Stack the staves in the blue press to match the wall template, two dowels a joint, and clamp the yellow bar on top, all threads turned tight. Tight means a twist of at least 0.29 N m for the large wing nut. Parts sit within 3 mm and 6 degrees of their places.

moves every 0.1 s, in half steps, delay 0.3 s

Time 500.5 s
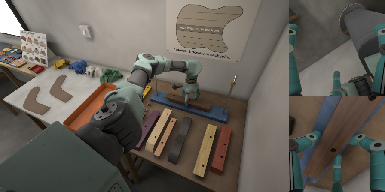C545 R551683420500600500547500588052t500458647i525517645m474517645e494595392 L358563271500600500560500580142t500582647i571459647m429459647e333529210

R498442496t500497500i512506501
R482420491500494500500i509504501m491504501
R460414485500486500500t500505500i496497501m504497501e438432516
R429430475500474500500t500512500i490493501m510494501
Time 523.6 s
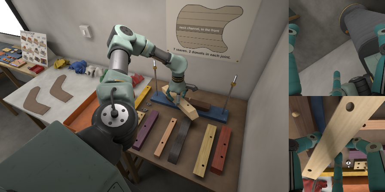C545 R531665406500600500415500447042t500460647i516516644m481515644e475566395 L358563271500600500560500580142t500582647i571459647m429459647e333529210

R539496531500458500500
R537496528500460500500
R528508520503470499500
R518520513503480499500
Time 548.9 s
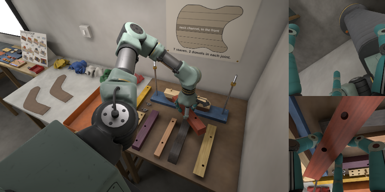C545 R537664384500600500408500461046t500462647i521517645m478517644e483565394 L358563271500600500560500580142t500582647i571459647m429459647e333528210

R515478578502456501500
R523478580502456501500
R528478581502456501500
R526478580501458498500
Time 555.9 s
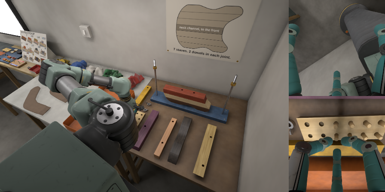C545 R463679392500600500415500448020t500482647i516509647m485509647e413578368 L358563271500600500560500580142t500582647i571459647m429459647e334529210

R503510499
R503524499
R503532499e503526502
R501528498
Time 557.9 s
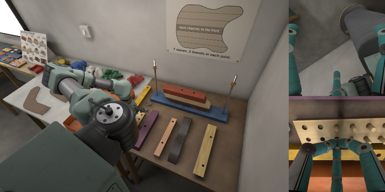C545 R463681392500600500415500447004t500491646i509505646m491505646e413581369 L358563271500600500560500580142t500582647i571459647m429459647e334529210

R591432540e567448548
R603446547e580464554
R609458549e588474555
R613468546e595484552
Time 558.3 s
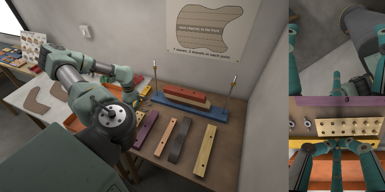C545 R471664396500600500415500448004t500491646i509505646m491505646e418565372 L357563270500600500560500580142t500582647i571459647m429459647e334529210

R614474544
R615480543
R616482541501500498500
R616484541
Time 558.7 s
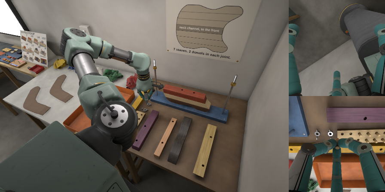C545 R491656406499600500415499447004t500491646i509505646m491505646e435559383 L358563271500600500560500580142t500582647i571459647m429459647e334529210

R616484541
R616484541
R616486541
R614486540
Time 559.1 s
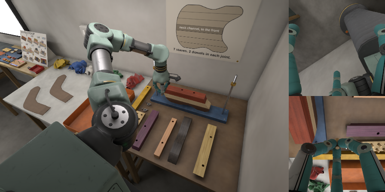C545 R513654414500600499415500447004t500491646i509505646m491505646e454560391 L358563271500600500560500580142t500582647i571459647m429459647e334529210

R595494533
R566510522
R533518511
R512512503
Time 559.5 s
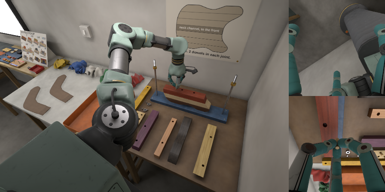C545 R534652423500600499415500447004t500491646i509505646m491505646e475564394 L358563271500600500560500580142t500582647i571459647m429459647e334529210

hold
hold
hold
hold
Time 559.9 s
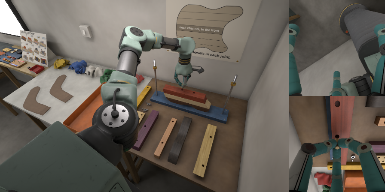C545 R541654425500600500415500447004t500491646i509505646m491505646e484568395 L358563271499600500560500580142t500582647i571459647m429459647e334529209

hold
R502506497
R502516497
R502522497
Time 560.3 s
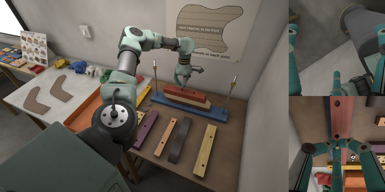C545 R541654425500600500415500447004t500491646i509505646m491505646e484568395 L358563271500600500560500580142t500582647i571459647m429459647e334529209

R502520497
R501512498
R499504497i484493490
hold
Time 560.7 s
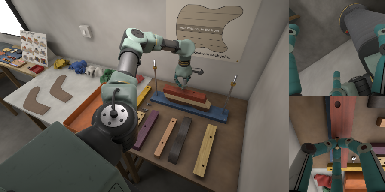C545 R541658425500600500415500448004t500491646i509505646m491505646e485570395 L358563271499600500560500580142t500582647i571459647m429459647e334529210

hold
hold
hold
hold
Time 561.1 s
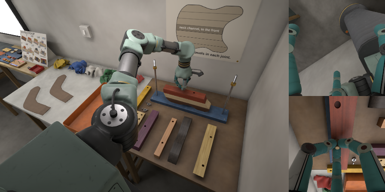C545 R541659425500600500415500448004t500491646i509505646m491505646e485571395 L358563271500600500560500580142t500582647i571459647m429459647e334529209

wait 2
R500504496
R500512496t500508496i488494493m512494493
R500512496t500503499i496498498m504498498
Rt500499500i501500500m499500500
Rt500498500i502501500m498501500
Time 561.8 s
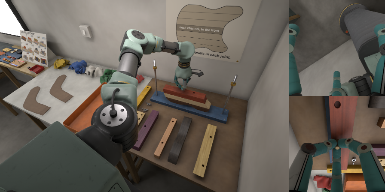C545 R541660425500600500415500447004t500491646i509505646m491505646e485571395 L358563271500600500560500580142t500582647i571459647m429459647e334529209

Rt500497500i502502500m498501500
hold
hold
Rt500498500i501500500m499501500
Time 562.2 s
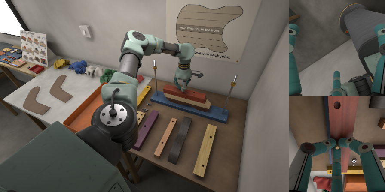C545 R541662425500600500415500448009t500489646i511506646m489506646e485572395 L358563271500600500560500580142t500582647i571459647m429459647e334529209

R501494498t500496500i503501500m497502500
R499472497t500496500
R491450495500504500500t500497500
R466442483500516500500
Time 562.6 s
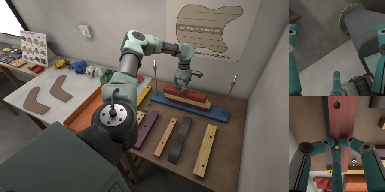C545 R541662425500600500415500448012t500486646i512508646m487507646e485572395 L358563271500600500560500580142t500582647i571459647m429459647e334529209

R438454471500528500500i501501500
R417476460500538500500
R408500455500540500500e401490493
R404520450500540500500e403500489
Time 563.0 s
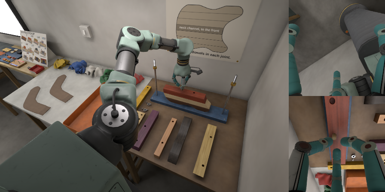C545 R537654424500600500412500453018t500482646i515509646m485508646e481568395 L358563271499600500560500580142t500582647i571459647m429459647e334529209

R405530448500540500500e399512485
R406532447499540502500
R406534447499540502500
R403534447499540502500
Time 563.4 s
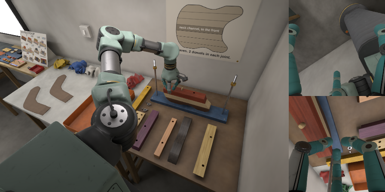C545 R520655415500600500403501477019t500482646i515509646m485509646e463565393 L358563271500600500560500580142t500582647i571459647m429459647e334529210

R402534446500540500500
R403534447500540500500
R403534447500540500500
R403534447499540502500e406528447
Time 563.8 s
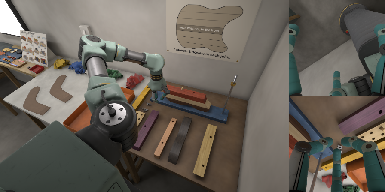C545 R502662406500600500400500503019t500482646i515509646m485509646e445569389 L358563271499600500560500580142t500582647i571459647m429459647e333529210

R405534448499540502500e410526440
R410534451500538500500e417524437
R421534456500534500500e427528439
R448538470502522501500
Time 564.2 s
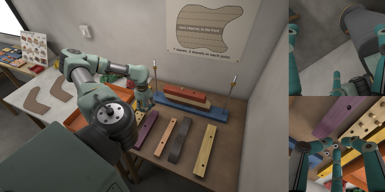C545 R483669396500600500404500529019t500482646i515509646m485509646e427575380 L358563271500600500560500580142t500582647i571459647m429459647e334529210

R474540484
R494530494499504502500
hold
hold
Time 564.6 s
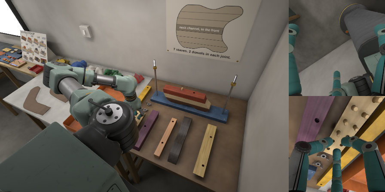C545 R470676389501600500412500547019t500482646i515509646m485509646e414581369 L357563271500600500560500580142t500582647i571459647m429459647e334529210

hold
hold
R498510499
R498524499500498500500
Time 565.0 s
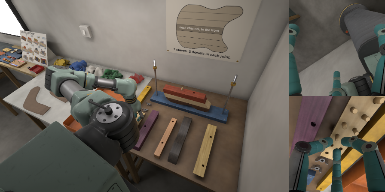C545 R470679389500600500412500548019t500482646i515509646m485509646e413584369 L358563271500600500560500580142t500582647i571459647m429459647e334529210

R501532498
R503528499
R503518499
R501510498t500504500i497498500m503498500
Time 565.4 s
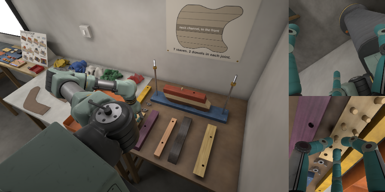C545 R469682389500600500412500547019t500482646i515509646m485509646e413586368 L358563271500600500560500580142t500582647i571459647m429459647e334529210

Rm504498500
R501500498t500505500i496498500
Rt500505500i496498500m504498500
Rt500505500i496498500m504498500
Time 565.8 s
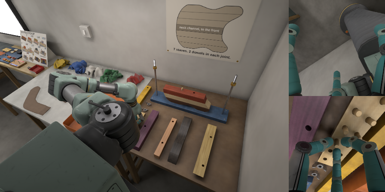C545 R470686389500600500412500547016t500484646i514509646m486508646e414591368 L358563271500600500560500580142t500582647i571459647m429459647e334529210

Rt500505500i496497500m504498500
R501498498t500502499i497498499m503498499
Rt500506496i491495494m509495494
Rt500511493i486491490m515491490
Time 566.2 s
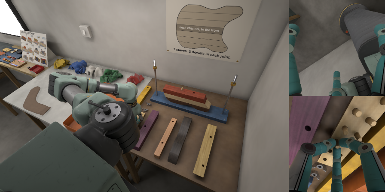C545 R470686389500600500412500547007t500489647i511507647m490506647e414591368 L358563271500600500560500580142t500582647i571459647m429459647e334529210

Rt500512493i485491490m516491490
R501482498m515492490
R501456498
R518434504e507442516
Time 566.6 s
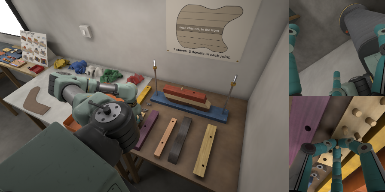C545 R469686389500600500412500547005t500490646i509506646m491505646e414591368 L358563271500600500560500580142t500582647i571459647m429459647e334529210

R549428512m514492491e535440538
R582436523e563450558
R603450531e581466567 Le500500504
R614462536e593474567
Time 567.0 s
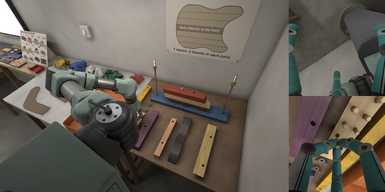C545 R471678390500600500412500547004t500490646i510506646m491505646e413585369 L358563271500600500560500580142t500582647i571459647m429459647e334529210

R617466535
R617466535
R615464534
R615464534
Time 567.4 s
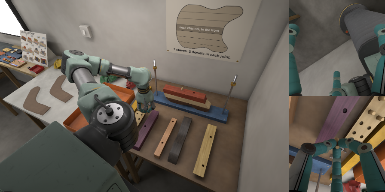C545 R490669396500600500412500547004t500490646i509506646m491505646e428577381 L358563271500600500560500580142t500582647i571459647m429459647e333529210

R617466532
R617466532
R614466533
R614464533
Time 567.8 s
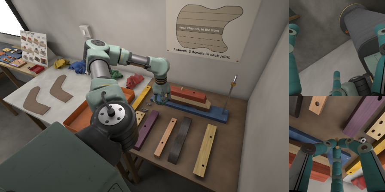C545 R512663403500600499412500547004t500490646i509506646m491505646e448574390 L358563271500600500560500580142t500582647i571459647m429459647e334529210

R614464533
R614464533
R611466533
R596478527
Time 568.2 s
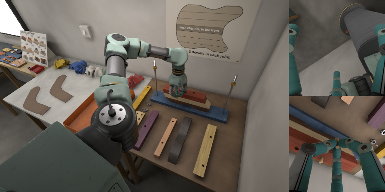C545 R533657410500600499412500547004t500490646i509506646m491505646e468573395 L358563271500600500560500580142t500582647i571459647m429459647e334529210

R568500519
R537512509
hold
R503500499
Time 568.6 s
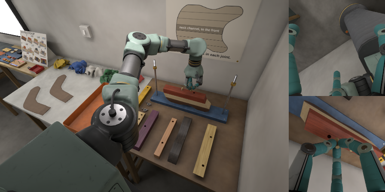C545 R553652416500600499412500547004t500490646i509506646m491505646e488573395 L358563271500600500560500580142t500582647i571459647m429459647e334529209

R499498497
hold
hold
hold
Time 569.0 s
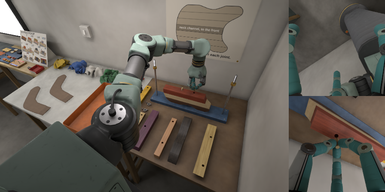C545 R556654417500600500412500547004t500490646i509506646m491505646e493575394 L358563271500600500560500580142t500582647i571459647m429459647e334529209

hold
hold
R500498496
hold
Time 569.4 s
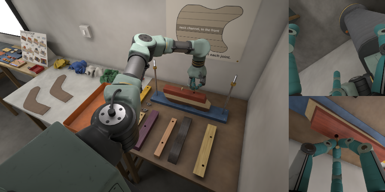C545 R556654417500600500412500547004t500490646i509506646m491505646e493576394 L358563271500600500560500580142t500582647i571459647m429459647e334529209

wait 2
R502504497
R502512497
R501520498
R501520498
R499512497
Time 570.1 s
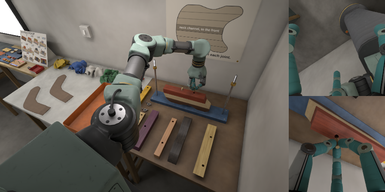C545 R556655417500600500412500547004t500490646i509506646m491505646e493576394 L358563271500600500560500580142t500582647i571459647m429459647e334529209

hold
R499498497
hold
hold
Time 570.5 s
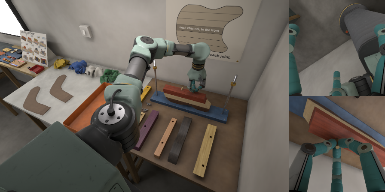C545 R556659417500600500412500547004t500490646i509506646m491505646e494578394 L358563271500600500560500580142t500582647i571459647m429459647e334529209

R499508497
R499516497t500509495i489493493m511494493
R501514498t500503499i496497498m504498498
R501506498t500499500i501500500m499500500
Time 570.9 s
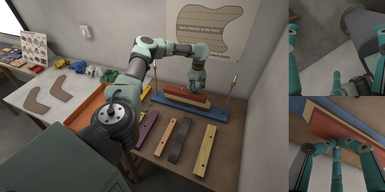C545 R556659417500600500412500547004t500490646i509506646m491505646e494578394 L358563271500600500560500580142t500582647i571459647m429459647e334529209

Rt500498500i502501500m498501500
Rt500497500i502502500m498501500
Rm498501500
Rt500498500
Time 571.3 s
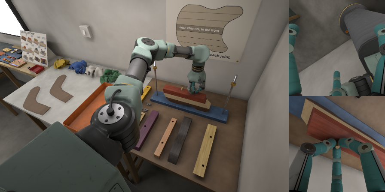C545 R556662417500600500412500547007t500489646i511506646m490505646e495579393 L358563271500600500560500580142t500582647i571459647m429459647e334529209

hold
R500494496t500495500i504502500m497502500
R494472491t500494500i505503500m496503500
R483454482t500495500i505503500m495503500
R454458457t500489501i510506501m490506501e438460509
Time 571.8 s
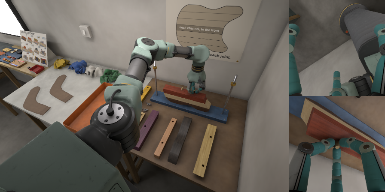C545 R556662417500600500412500547011t500487646i512507646m489506646e495579393 L358563271500600500560500580142t500582647i571459647m429459647e334529210

R427478431t500485501i513507501m486508501e415460508
R408492417
R405500411
R408506410
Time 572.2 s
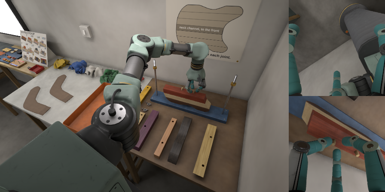C545 R553656414500600500412500547025t500479646i518511646m483510646e489575394 L358563271499600500560500580142t500582647i571459647m429459647e334529209

R411512408
R417520406
R420526406
R425536404
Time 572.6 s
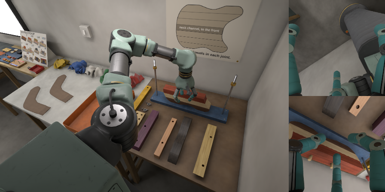C545 R535656398500600500412500547050t500467647i529517647m472516647e472569395 L358563271500600500560500580142t500582647i571459647m429459647e334529210

R428542404
R434546405500498500500e471534494
R443548413
R462550439
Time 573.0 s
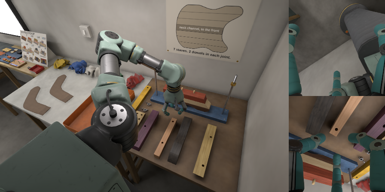C545 R520661381500600500412500547050t500467647i529517647m471516647e460569393 L358563271499600500560500580142t500582647i571459647m429459647e334529210

R479548466
R492532486
hold
hold
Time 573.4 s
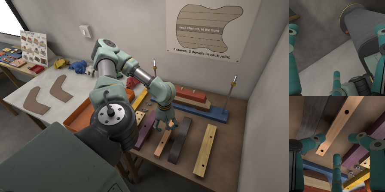C545 R509671365501600500411500546051t500467647i529517647m471516647e455577393 L358563271500600500560500580142t500582647i571459647m429459647e334529210

hold
hold
hold
R503514502500502500500
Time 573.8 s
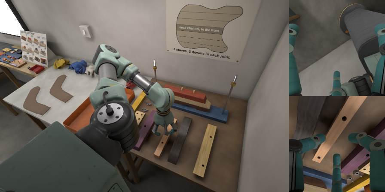C545 R508675364500600500411500546051t500467647i529517647m471516647e455582392 L358563271500600500560500580142t500582647i571459647m429459647e334529210

R505532503500504500500
R505548503
R504554500e505542496
R503550499e505536496
R501538498502502501500e503532495
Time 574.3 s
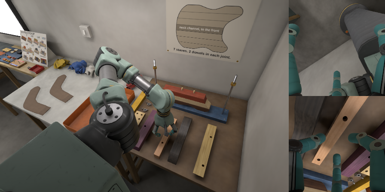C545 R509679365500600500412500548051t500467647i529517647m471516647e455584392 L358563271500600500560500580142t500582647i571459647m429459647e334529210

R501522498
R499510497t500505500i496498500m504498500
R499504497t500512500i490494500m510494500
Rt500505498i494497498m506497498
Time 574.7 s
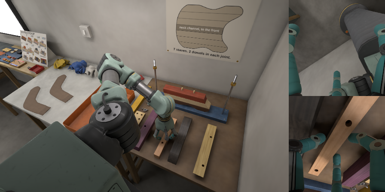C545 R509688365500600500413500548051t500467647i529517647m471516647e457591392 L358563271500600500560500580142t500582647i571459647m429459647e334529210

Rt500507497i490494496m510494496
Rt500511495i487491493m513491493
Rt500513495
R501492498t500515495i492491496m509491496
